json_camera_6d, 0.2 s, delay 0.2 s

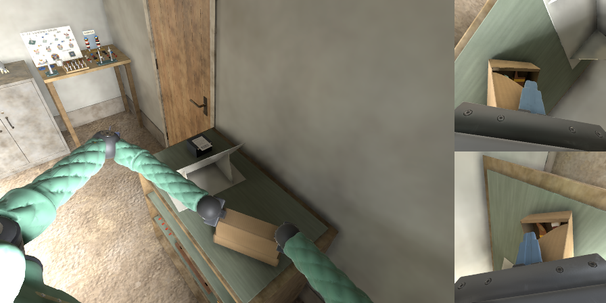R 235 353 1055, 15 33 93, -34 90 -27, 0. L -35 272 1126, 15 34 93, 34 -90 27, 0. Base. Camera 1135, 4 -73 -68
{"right": {"position": [0.235, 0.353, 1.055], "rotation": [0.929, 0.274, -0.249, -0.338, 0.902, -0.268], "gripper": 0.000}, "left": {"position": [-0.035, 0.272, 1.126], "rotation": [-0.927, -0.281, 0.250, 0.345, -0.899, 0.270], "gripper": 0.000}, "base": [0.000, 0.000, 0.000]}

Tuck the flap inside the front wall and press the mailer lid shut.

{"right": {"position": [0.249, 0.354, 1.112], "rotation": [0.927, 0.277, -0.252, -0.373, 0.752, -0.544], "gripper": 0.000}, "left": {"position": [-0.020, 0.273, 1.183], "rotation": [-0.926, -0.284, 0.248, 0.375, -0.750, 0.545], "gripper": 0.000}, "base": [0.000, 0.000, 0.001]}
